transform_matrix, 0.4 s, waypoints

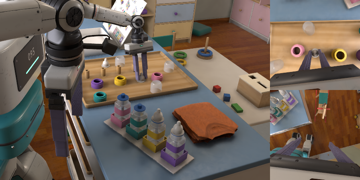R 301 -219 323, 0 0 -100, 0 -100 0, 128. L 441 577 27, 16 -24 -96, -84 -55 0, 30. Base. Camera 452 -757 760, -2 85 -52, 100 6 5
right matrix: 1.000 0.000 0.001 0.301 0.000 -1.000 0.002 -0.219 0.001 -0.002 -1.000 0.323; gripper: 0.128
left matrix: 0.526 -0.836 0.156 0.441 -0.800 -0.548 -0.243 0.577 0.289 0.003 -0.957 0.027; gripper: 0.030
base: 0.000 0.000 0.000

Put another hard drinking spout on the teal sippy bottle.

left matrix: 0.523 -0.836 0.167 0.445 -0.797 -0.549 -0.253 0.573 0.303 -0.001 -0.953 0.050; gripper: 0.020
